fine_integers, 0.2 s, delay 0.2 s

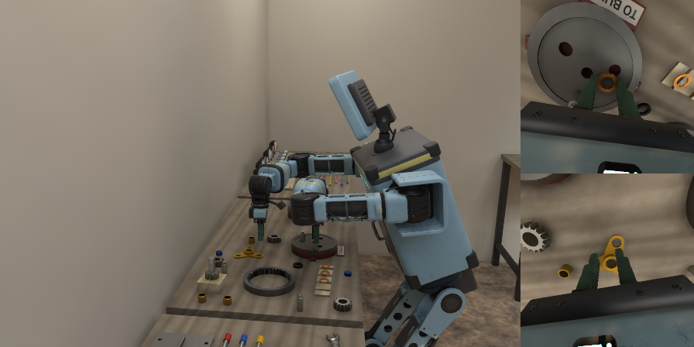R 527 -106 80, 0 0 -100, 6 100 0, 27. L 314 -118 65, -1 0 -100, -5 100 0, 31. Base. Camera 499 1764 831, 2 -97 -26, -100 -1 -1
52722,-10638,8040,-951,-31352,4,2686,31416,-11822,6460,822,-31266,-43,3101,0,0,0

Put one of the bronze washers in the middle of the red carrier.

52726,-10593,8027,-946,-31368,-1,2686,31532,-15251,5197,952,-31366,53,0,-1,12,1
